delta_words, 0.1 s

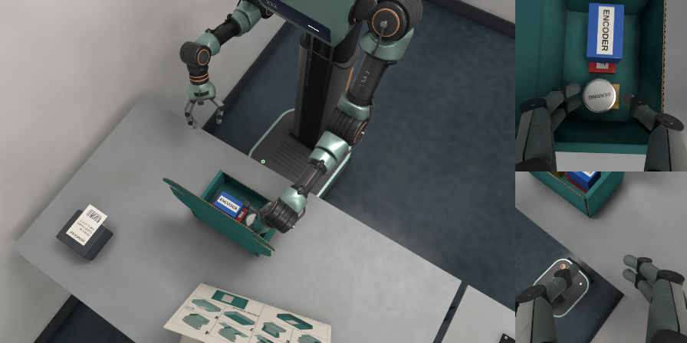R -213 1258 709, 4 88 -48, -99 -3 -13, 64, tips 0 -41 145, 12 40 147, -12 40 147. L -52 1324 383, -33 92 22, 55 0 84, 60, tips 0 39 145, 12 -38 147, -12 -38 147. Base. Camera 1390, -3 92 38, 100 3 0

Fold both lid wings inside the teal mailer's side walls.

R right 0 open 1t500500500i500500500m500500500 L right 1 up 29 away 7 tipaway 0 open 1t500500500i500500500m500500500 B500500500
